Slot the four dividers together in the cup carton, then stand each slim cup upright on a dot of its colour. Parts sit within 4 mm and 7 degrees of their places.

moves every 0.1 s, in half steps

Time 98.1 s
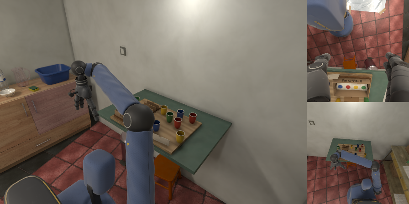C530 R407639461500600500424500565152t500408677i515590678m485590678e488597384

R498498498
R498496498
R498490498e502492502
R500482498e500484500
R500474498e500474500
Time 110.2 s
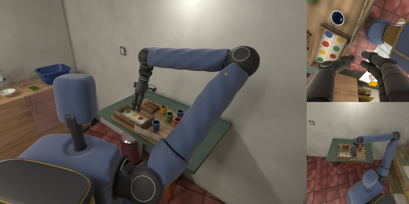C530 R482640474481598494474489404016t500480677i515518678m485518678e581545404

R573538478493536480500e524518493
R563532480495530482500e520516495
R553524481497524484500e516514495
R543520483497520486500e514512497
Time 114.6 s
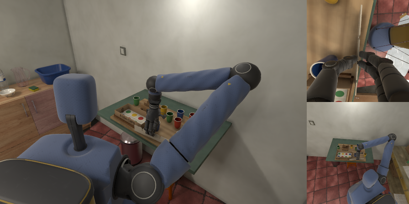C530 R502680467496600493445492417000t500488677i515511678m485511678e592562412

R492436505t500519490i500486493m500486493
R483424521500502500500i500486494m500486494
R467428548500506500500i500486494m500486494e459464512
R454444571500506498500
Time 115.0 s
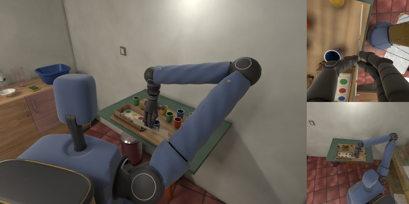C530 R500667470495600494444492417000t500490676i515510677m485510677e587555411

R443468585500506498500
R440486590500506500500
R440494590500508500500e434498568
R440496590502508500500e430498566
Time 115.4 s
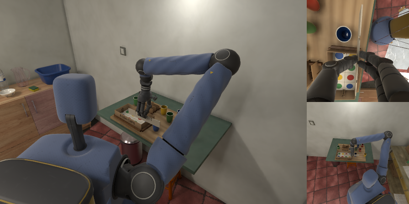C530 R489661489495600493440492420000t500490676i515510677m485510677e572552425

R440496590502506500500e430502564
R440496590502506500500e430508564
R443498587502506500500e430510560
R447500577502506500500e437510552
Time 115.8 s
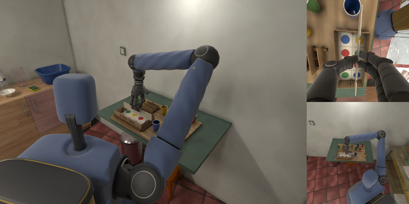C530 R475661511495600493436491424000t500490676i515510677m485510677e555552438

R458506562
R471512542504502500500
R485516521
R496514504
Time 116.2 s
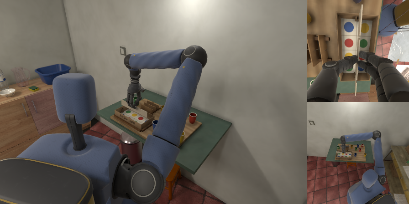C530 R469663521495600494435492425000t500490676i515510677m485510677e547554445

R498506498
hold
hold
hold
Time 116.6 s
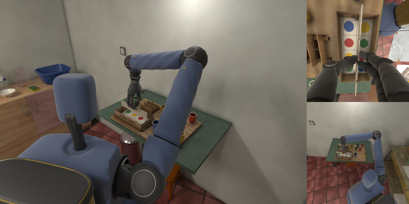C530 R469665521495600494435492425000t500490676i515510677m485510677e548555446

hold
R502502496502498502500
R502504494506496506500
R502508494
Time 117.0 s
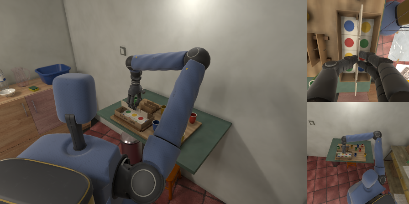C530 R470665521493600496436492424000t500490676i515510677m485510677e551556445

R500510496
R500512496
R502510494
R500508496
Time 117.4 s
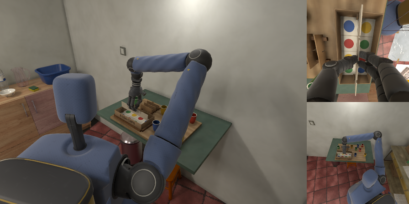C530 R470668520492600497436492423000t500490676i515510677m485510677e553558445

R498508498498500498500
R496510502496500496500
R494512502496500496500
R494516500
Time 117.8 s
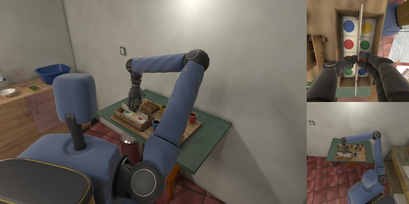C530 R470671520494600494436492424000t500490676i515510677m485510677e551559447

R496520498500500498500
R498514498
hold
hold
R498498498
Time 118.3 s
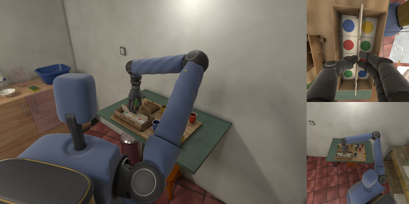C530 R470674520495600494436492424000t500490676i515510677m485510677e551560449

hold
hold
R496506500498500498500
R496514500496500496500e479504513
R496520500e487508511
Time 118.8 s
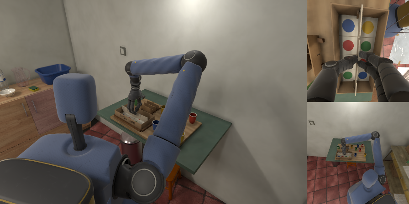C530 R470676520496600493436492424000t500490676i515510677m485510677e549560450

R496522498500500500500e503514510
R498522496502500502500e516518507
R500518496504500502500
R498508498
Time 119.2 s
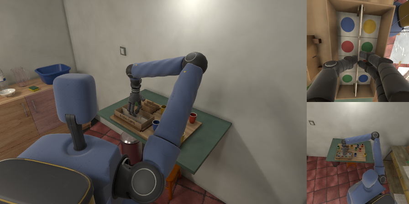C530 R470680520495600494436492424000t500490676i515510677m485510677e550563451

hold
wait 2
Rt500509496i500493497m500493497
Rt500499500i500499500m500499500
Rt500499500i500501500m500501500
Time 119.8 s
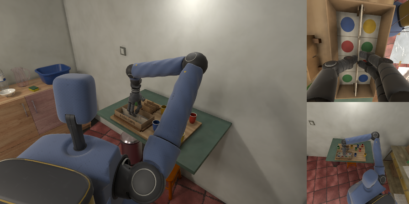C530 R470680520495600494436493424000t500489676i515510677m485510678e550563451

Rt500498500i500503500m500503500
Rt500497500i500504500m500504500
Rt500495500i500505500m500505500
Rt500495500
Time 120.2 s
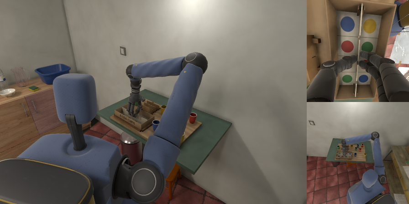C530 R470681520495600494436493424005t500486676i515514678m485513678e550563451

hold
hold
hold
hold
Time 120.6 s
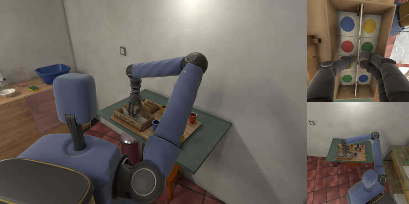C530 R470681520495600494436493424012t500482676i515517678m485516678e550563451

hold
hold
hold
hold
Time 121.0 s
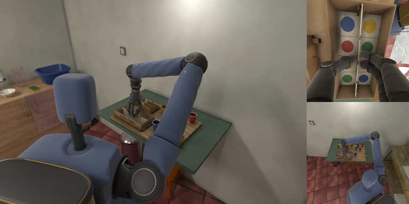C530 R470681520495600494436493424012t500482676i515517678m485516678e550563451

hold
hold
R498482498
R500462502
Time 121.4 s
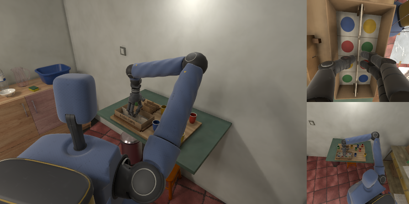C530 R470680520495600494436493424012t500482676i515517678m485516678e550562450

R511438517
R526428536
R542442561e478480495
R553464579500502500500e471492508
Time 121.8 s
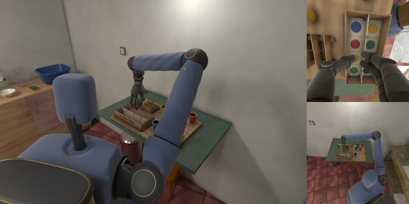C530 R476667528495600494436492423012t500482676i515517678m485517678e548557447

R559482588e469504520
R557490584e466510524
R546500567500500498500e470516526
R533506548
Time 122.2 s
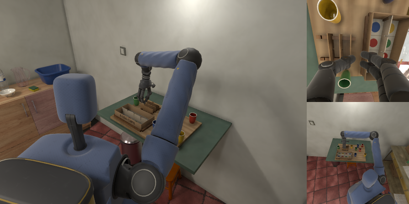C530 R488665545494600493435491424012t500482676i515517678m485516678e542558451

R516514527
R505516508
R498510498
hold
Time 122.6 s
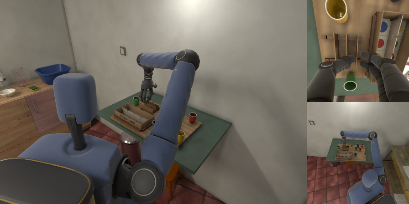C530 R491668549495600493435492424012t500482676i515517678m485516678e541560453

hold
hold
hold
R498516496
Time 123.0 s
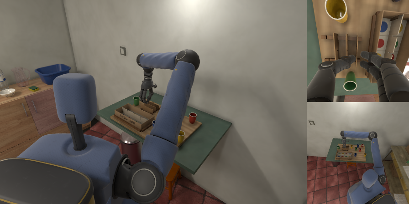C530 R490668549495600494435492424012t500482676i515517678m485516678e541560453

R500534494
R500548496
R498548498
R496538498
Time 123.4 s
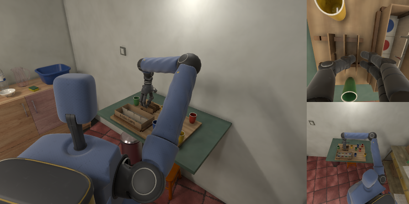C530 R491679548495600494435492424012t500482676i515517678m485516678e544565456

R496524498
R498508498
R498500498
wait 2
Rt500504500i500496500m500496500
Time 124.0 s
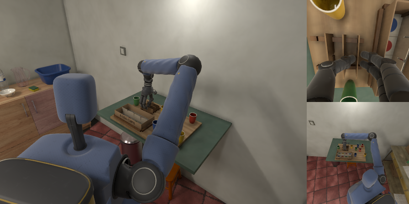C530 R491681548495600494435492424012t500482676i515517678m485516678e545567457

hold
Rt500504500i500496500m500496500
Rt500504500i500496500m500496500
Rt500504500i500496500m500496500
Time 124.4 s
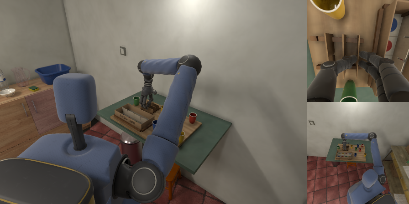C530 R491681548495600494435492424003t500487676i515512678m485512678e545567457

Rt500504500i500496500m500496500
Rt500500499i500499500m500499500
Rt500507497i500495498m500495498
Rt500514493i500490495m500490495
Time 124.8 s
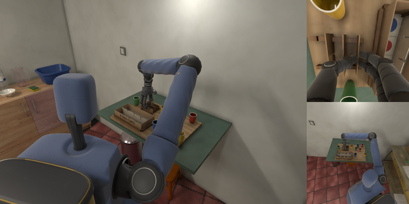C530 R491681548495600494435492424000t500488676i515510678m485510678e545567457

Rt500518491i500487493m500486493
R496490498i500487494
R498474498t500517492
R496458498500494500500e483478491
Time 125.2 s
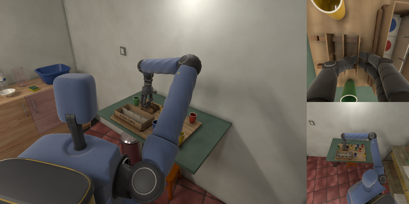C530 R491679548495600494435492424000t500490675i515510677m485509677e545566456

R492448496500482500500
R488448495500470500500
R484454493500464500500
R481464491500462500500
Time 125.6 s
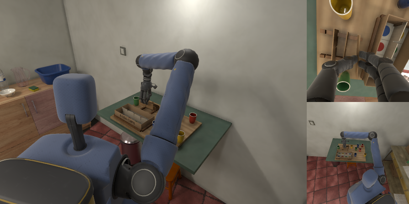C530 R489669547496600493451492413000t500490675i515510677m485509677e539559453

R477468491500460498500
R473472486500460498500
R467476484500460500500
R467482484500460500500e480494503
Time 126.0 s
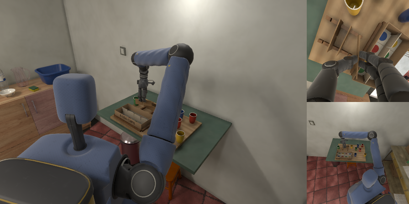C530 R485664546498600493475492404000t500490675i515510677m485509677e532553450

R465486484500460500500e480500507
R463490484500460500500
R461492484500460500500
R461492482500460500500
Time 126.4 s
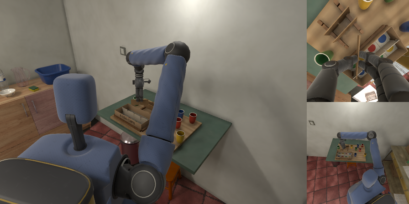C530 R477661542501600492508492401000t500490675i515510677m485509677e527550450

R461496482500462500500
R463498482500460500500
R463496484500460500500
R463496484500460500500
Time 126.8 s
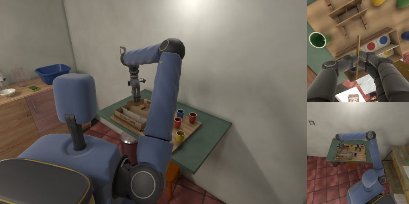C530 R469661539503600493537492407000t500490675i515510677m485509677e521546448

R461496482500462500500
R463496482500460502500
R463496482500460502500
R461500482500462500500
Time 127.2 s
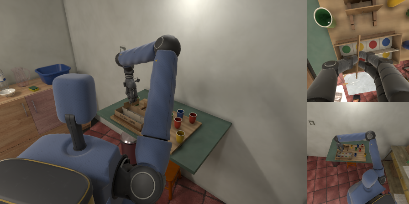C530 R462661535505600494562493422000t500490675i515510677m485509677e515543446

R459506481500466500500
R465512484500476500500e474496500
R481516491500488500500e486504505
R492514496
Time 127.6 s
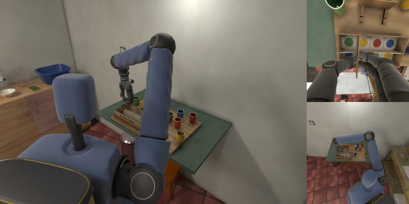C530 R455663533506600495575492435000t500490675i515510677m485509677e510542445

hold
hold
hold
hold
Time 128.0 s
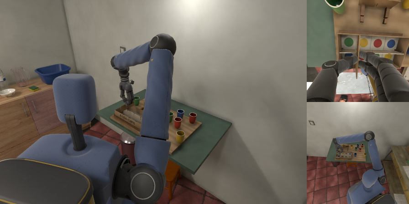C530 R455665533506600495575492435000t500490675i515510677m485509677e511542446

hold
hold
R498500500494498504500
R496502502488496507500
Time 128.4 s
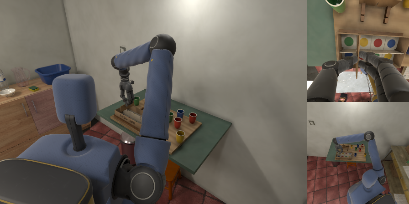C530 R455665533504600492576492436000t500490675i515510677m485509677e511543446

R498508502490496505500
R498512500
R500510500498500500500
R500508500
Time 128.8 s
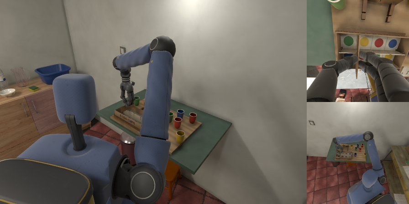C530 R455667533503599488577491437000t500490675i515510677m485509677e511545449

R500508500502500498500
R496510498506500496500
R492510494508500495500
R493512492508500493500
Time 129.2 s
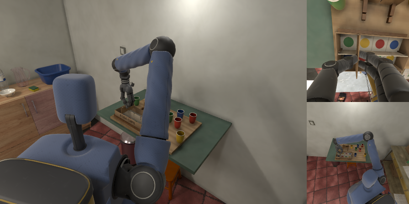C530 R455670533505600492577491437000t500490675i515510677m485509677e511545449

R494516494506500494500
R496518498
R498520498
R498516498
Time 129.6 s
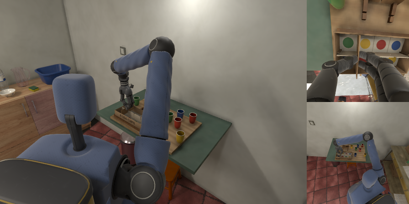C530 R455673533507600494577491436000t500490675i515510677m485510677e510546450

hold
R498504498
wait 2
Rt500512495i500490496m500490496
Rt500504499i500496499m500496499
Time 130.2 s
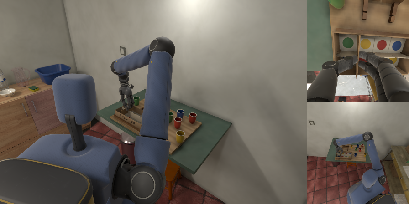C530 R455674533507600494577491436000t500490676i515510677m485510677e510546450

Rt500499500i500501500m500501500
Rt500498500i500502500m500502500
Rt500497500i500503500m500503500
Rt500496500i500504500m500504500
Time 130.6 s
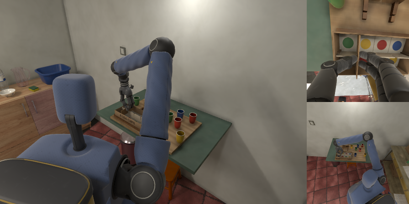C530 R455674533507600494577491436004t500487676i515513678m485512678e510547450

hold
Rt500497500i500503500m500503500
Rm500502500
Rt500498500
R496494498i500501500m500501500
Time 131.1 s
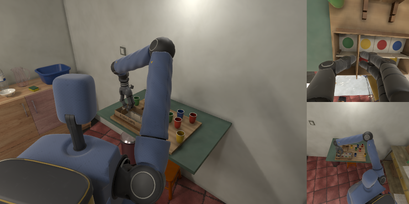C530 R455674533507600494577491436011t500483676i515516678m485516678e510547450

R498480498506500506500
R500466500511500513500
R498462502513500517500
R490468505513500517500
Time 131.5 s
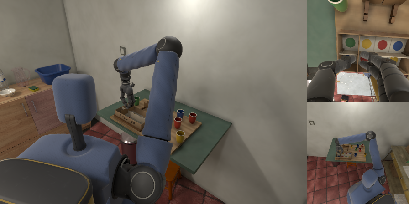C530 R455669533500600500577501436012t500482676i515516678m485516678e520545447

R485482509511502513500
R483496511507502510500
R488510505504500506500
R494518500
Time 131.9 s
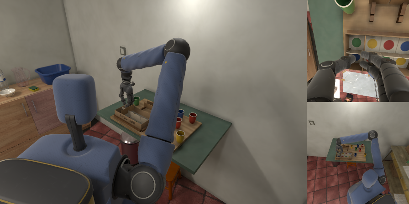C530 R452668535492600506576510436012t500482676i515517678m485517678e527547446

R498526498
R498534498t500499501
R498536498i500502501m500502501
R498532498e499514514
